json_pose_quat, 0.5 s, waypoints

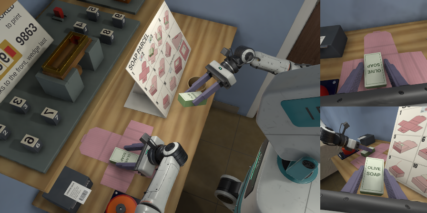R 435 -199 120, 45 80 -39, 74 -58 -33, 56. L 566 105 37, 74 10 -66, 13 -99 0, 61. Base. Camera 262 387 980, 26 -48 -84, -89 -46 -1
{"right": {"position": [0.435, -0.199, 0.120], "rotation": [0.362, -0.784, -0.281, -0.419], "gripper": 0.056}, "left": {"position": [0.566, 0.105, 0.037], "rotation": [0.027, -0.910, -0.060, -0.409], "gripper": 0.061}, "base": [0.000, 0.000, 0.000]}

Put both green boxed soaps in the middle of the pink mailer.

{"right": {"position": [0.469, -0.082, 0.122], "rotation": [0.334, -0.797, -0.264, -0.428], "gripper": 0.051}, "left": {"position": [0.575, 0.141, 0.066], "rotation": [0.005, -0.936, -0.064, -0.347], "gripper": 0.058}}
